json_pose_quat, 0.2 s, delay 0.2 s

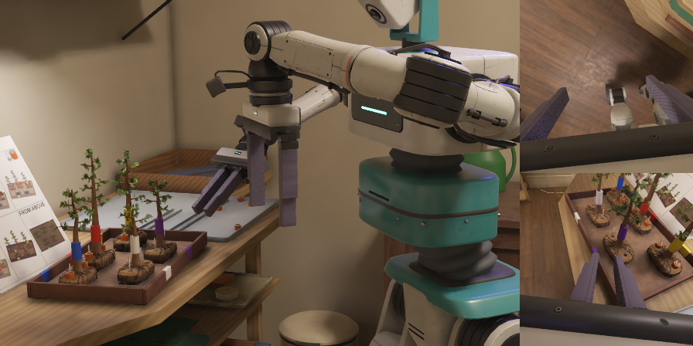R 373 -368 106, 72 39 -57, 47 -88 0, 25. L 408 165 231, 0 0 -100, 0 -100 0, 128. Base. Camera 853 1406 559, -32 -93 -20, -94 33 -2
{"right": {"position": [0.373, -0.368, 0.106], "rotation": [0.114, -0.859, -0.216, -0.450], "gripper": 0.025}, "left": {"position": [0.408, 0.165, 0.231], "rotation": [0.000, 1.000, 0.001, 0.001], "gripper": 0.128}, "base": [0.000, 0.000, 0.000]}

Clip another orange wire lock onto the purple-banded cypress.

{"right": {"position": [0.374, -0.368, 0.106]}, "base": [-0.038, 0.001, -0.041]}
